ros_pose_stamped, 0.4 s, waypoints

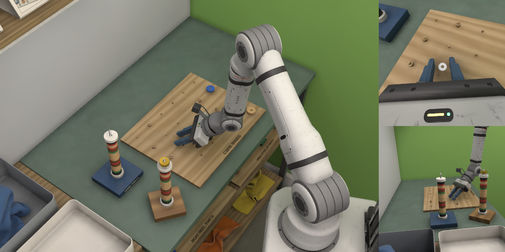R 491 -336 833, 77 0 -64, 0 -100 1, 31. Base. Camera 242 740 2175, 13 -64 -76, -98 -20 0
pose: {position: {x: 0.4907, y: -0.3359, z: 0.8330}, orientation: {x: 0.906, y: 0.002, z: 0.424, w: 0.002}}
gripper: {position: 0.0306}
base: {forward: 0.0000, left: 0.0000, turn_left: 0.000}

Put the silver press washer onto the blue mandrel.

pose: {position: {x: 0.4901, y: -0.3358, z: 0.8269}, orientation: {x: 0.906, y: 0.001, z: 0.424, w: 0.003}}
base: {forward: 0.0004, left: 0.0000, turn_left: 0.000}
